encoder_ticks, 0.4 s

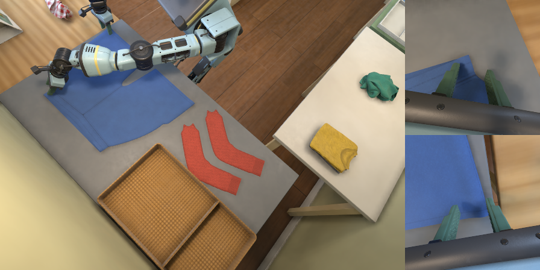R joints 128 49 -91 125 -87 90 -117, 430 -191 34, 0 1 -100, 21 -98 -1, 45. L joints 121 -9 -86 23 73 -53 18, 804 -3 33, 58 -17 -80, -30 -95 -1, 44. Torso joints 289. Base. Camera 666 783 1041, -30 -21 -93, -81 57 14
3507,2605,1014,3466,1060,3069,721,45,3427,1946,1069,2311,2879,1442,2258,44,289,0,0,2048

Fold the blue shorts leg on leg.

3482,2608,1002,3467,1028,3053,718,45,3416,1933,1073,2283,2878,1455,2243,44,289,0,0,2048
